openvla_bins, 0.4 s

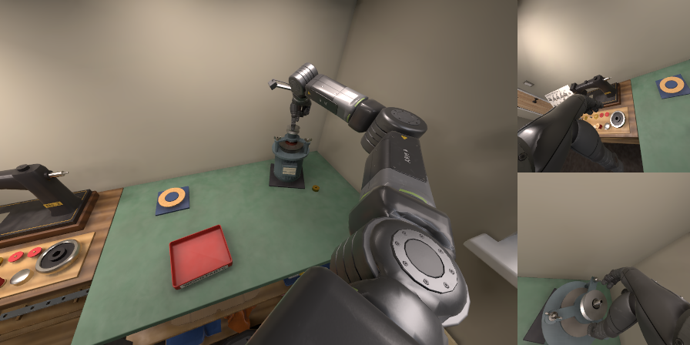R 152 -213 772, 0 76 65, 26 -63 73, 77, tips 15 1 125, 23 93 126, 6 93 126, -10 41 66, -22 39 60. L -479 44 297, -1 76 65, 69 47 -54, 96, tips 15 12 123, 21 -106 124, 4 -106 125, -13 -107 122, -28 -104 102. Base. Head -44 40. Camera 649, 1 -76 -65

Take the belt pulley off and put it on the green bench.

128 132 131 128 128 128 185 128 131 128 128 125 128 128 125 128 128 128 128 128 128 128 128 128 128 128 128 128 255 128 128 128 128 128 128 128 128 128 128 128 128 128 128 128 128 128 128 128 128
